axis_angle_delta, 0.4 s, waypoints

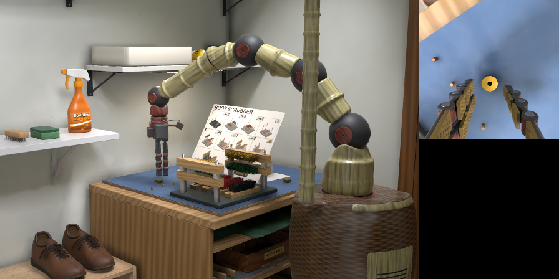R 620 436 67, 0 -2 -100, 99 -10 0, 47. Base. Camera -1406 1107 541, 91 -39 -17, -40 -92 1

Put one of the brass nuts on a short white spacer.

position: 0.3 0.5 -2.8; rotation: 0.82 -0.49 0.29 0.6
base: 0.0 0.0 0.0
